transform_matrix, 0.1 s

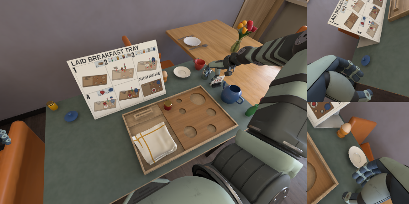R 464 -542 119, -1 1 -100, 98 21 0, 30, tips 13 18 105, 18 61 106, 4 60 106, -11 61 103. L 436 329 203, 0 0 -100, -77 64 0, 28, tips 13 -19 104, 17 -60 105, 3 -60 105, -11 -60 102. Base. Head -26 53. Camera 120 -33 604, 54 -27 -80, -44 -90 0
right matrix: -0.207 0.978 -0.005 0.464 0.978 0.207 0.010 -0.542 0.011 -0.003 -1.000 0.119; gripper: 0.030; thumb: 0.013 0.018 0.105; index: 0.018 0.061 0.106; middle: 0.004 0.060 0.106; ring: -0.011 0.061 0.103
left matrix: -0.639 -0.769 0.002 0.436 -0.769 0.639 -0.002 0.329 0.000 -0.003 -1.000 0.203; gripper: 0.028; thumb: 0.013 -0.019 0.104; index: 0.017 -0.060 0.105; middle: 0.003 -0.060 0.105; ring: -0.011 -0.060 0.102
base: 0.000 0.000 0.000
head: -0.457 0.926

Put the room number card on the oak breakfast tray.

right matrix: -0.060 0.998 -0.005 0.467 0.998 0.060 0.011 -0.585 0.011 -0.004 -1.000 0.115; middle: 0.004 0.060 0.105
left matrix: -0.639 -0.769 0.003 0.436 -0.769 0.639 -0.002 0.329 -0.001 -0.004 -1.000 0.203; gripper: 0.029; thumb: 0.013 -0.018 0.105; index: 0.017 -0.060 0.106
